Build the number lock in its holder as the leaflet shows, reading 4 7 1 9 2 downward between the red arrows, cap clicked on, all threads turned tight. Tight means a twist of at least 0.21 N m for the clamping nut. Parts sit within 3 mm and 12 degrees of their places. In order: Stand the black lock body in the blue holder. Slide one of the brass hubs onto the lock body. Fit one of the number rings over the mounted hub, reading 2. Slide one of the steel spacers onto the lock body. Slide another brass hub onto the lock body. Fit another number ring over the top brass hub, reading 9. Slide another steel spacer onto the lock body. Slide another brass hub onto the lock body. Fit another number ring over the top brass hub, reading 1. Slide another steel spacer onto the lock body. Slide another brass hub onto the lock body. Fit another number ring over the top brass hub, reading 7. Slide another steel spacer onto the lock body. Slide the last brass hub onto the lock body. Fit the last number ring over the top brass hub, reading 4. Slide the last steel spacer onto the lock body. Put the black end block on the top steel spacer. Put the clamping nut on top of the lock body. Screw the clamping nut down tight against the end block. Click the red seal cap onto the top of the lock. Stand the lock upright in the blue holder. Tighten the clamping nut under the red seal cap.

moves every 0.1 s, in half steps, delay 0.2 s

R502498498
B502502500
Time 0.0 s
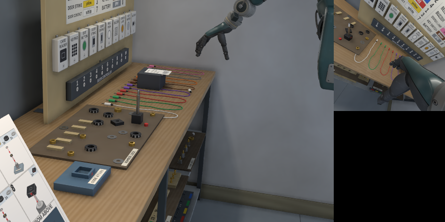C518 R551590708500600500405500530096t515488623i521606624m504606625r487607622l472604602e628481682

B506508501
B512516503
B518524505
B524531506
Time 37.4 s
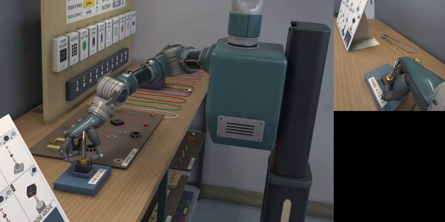C518 R453634536515591462408500462028t517516608i516576608m506543571r490541561l478540555e512580633

Rt501504499r500500502
R502496498t502508498r500500502l500500502
R502492498
R502474498t501504499r500499501
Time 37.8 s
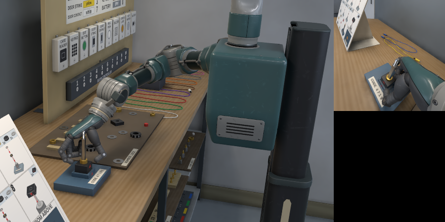C518 R453635536516591463408500462034t515512608i516578608m506543574r490541564l478540558e512580633

R500454496500496500500r500499501l501499501
R500424496500492500500r500499501
R502404500500486500500
R508400514502482500500e510446514
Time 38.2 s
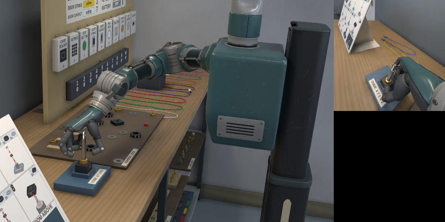C518 R453628536516591463408500460030t516516607i516578608m506543574r490540565l479540559e512578634

R513412534502480500500e527450523
R524452565500480500500e557472532
R533492589500482500500
R537514601500484500500
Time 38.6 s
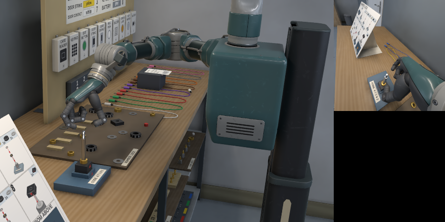C518 R455609542521592466414500449030t516516607i516578608m506543574r490540566l479539559e514567636

R537522601500484500500
R535524599500482502500
R535524599502482502500
R535528597502484500500
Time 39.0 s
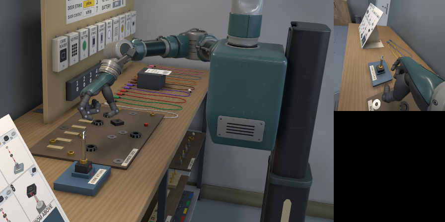C518 R463612563525591468421500439030t516516607i516578608m506543574r490540566l479539559e532567644

R535532595502484500500e558490508
R535536593502482500500
R533538593502482500500
R533542591502484500500
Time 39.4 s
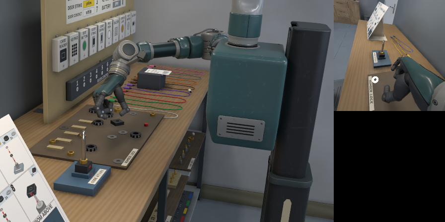C518 R471618583528591471429500429030t516516607i516578608m506543574r490540566l479539559e546567646

R531544587502484500500
R531548583502484500500
R529552583502484500500
R529554579502484500500
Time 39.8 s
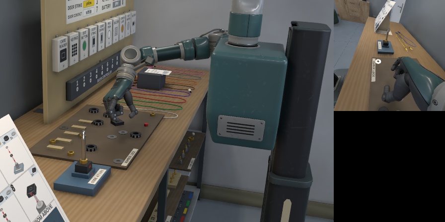C518 R478627603532591475438500421030t516516607i516578608m506543574r490540566l479539559e553567646

R528550573502486500500
R522540555502488500500
R515526536502492500500
R507512516
